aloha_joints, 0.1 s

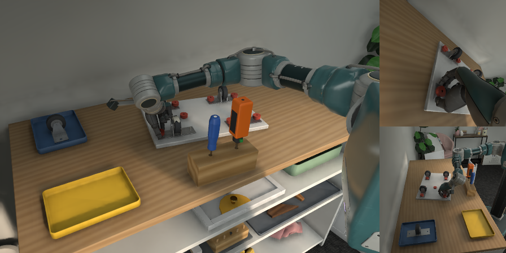R joints 83 36 -92 80 53 -106 103, 607 -254 36, -20 -9 -98, 41 -91 0, 29, tips 15 25 124, 23 69 125, 7 70 125, -10 40 66, -21 39 59. Torso joints 607. Base. Camera 232 443 557, 30 -79 -54, -93 -37 3
[1.444, 0.634, -1.599, 1.392, 0.927, -1.847, 1.800, 0.30, 0.015, 0.025, 0.124, 0.023, 0.069, 0.125, 0.007, 0.070, 0.125, -0.010, 0.040, 0.066, -0.021, 0.039, 0.059, 0.607, 0.000, 0.000, 0.000]

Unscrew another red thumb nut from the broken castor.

[1.444, 0.635, -1.599, 1.393, 0.927, -1.847, 1.800, 0.23, 0.015, 0.031, 0.124, 0.023, 0.064, 0.125, 0.007, 0.064, 0.125, -0.010, 0.040, 0.066, -0.021, 0.039, 0.060, 0.607, 0.000, 0.000, 0.000]
